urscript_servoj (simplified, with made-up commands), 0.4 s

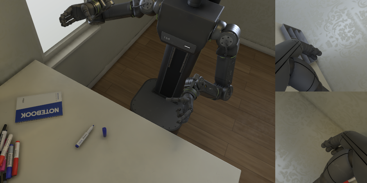R joints 35 60 0 134 28 -67 136, 520 -304 430, 83 55 8, 56 -83 -2, 81, tips 13 -10 103, 18 89 104, 3 90 105, -11 90 102, -24 88 86. L joints 7 22 -20 134 -23 -52 138, 527 147 211, 79 -60 12, -61 -79 12, 81, tips 13 11 103, 20 -89 104, 5 -89 105, -9 -33 56, -18 -33 50. Torso joints 601. Camera 1018 177 898, -57 -23 -79, -49 87 10
right: servoj([0.6152, 1.0460, -0.0045, 2.3354, 0.4862, -1.1712, 2.3747])
right: rq_move(0)
right: set_thumb([0.013, -0.010, 0.103])
right: set_index([0.018, 0.089, 0.104])
right: set_middle([0.003, 0.090, 0.105])
right: set_ring([-0.011, 0.090, 0.102])
right: set_little([-0.024, 0.088, 0.086])
left: servoj([0.1155, 0.3887, -0.3565, 2.3448, -0.4082, -0.9021, 2.4145])
left: rq_move(0)
left: set_thumb([0.013, 0.011, 0.103])
left: set_index([0.020, -0.089, 0.104])
left: set_middle([0.005, -0.089, 0.105])
left: set_ring([-0.009, -0.033, 0.056])
left: set_little([-0.018, -0.033, 0.050])
set_torso([0.601])

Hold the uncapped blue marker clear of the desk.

right: servoj([0.6122, 1.0443, -0.0022, 2.3348, 0.4848, -1.1690, 2.3730])
left: servoj([0.1150, 0.3881, -0.3566, 2.3441, -0.4096, -0.9008, 2.4154])
left: set_thumb([0.013, 0.010, 0.103])
left: set_ring([-0.009, -0.034, 0.056])
set_torso([0.558])
